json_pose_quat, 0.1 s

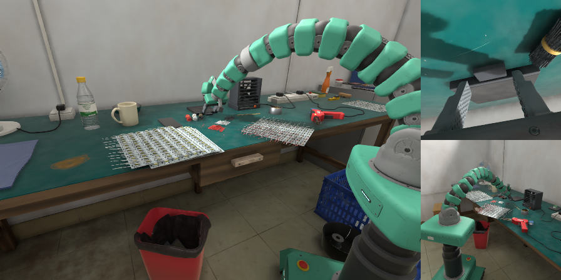R 734 -397 780, 47 -49 -74, 72 70 -1, 54. Camera 408 609 1067, 28 -87 -40, -95 -31 2
{"arm": {"position": [0.734, -0.397, 0.780], "rotation": [0.332, 0.361, 0.860, -0.143], "gripper": 0.054}}

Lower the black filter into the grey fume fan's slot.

{"arm": {"position": [0.737, -0.400, 0.770], "rotation": [0.337, 0.359, 0.859, -0.142]}}
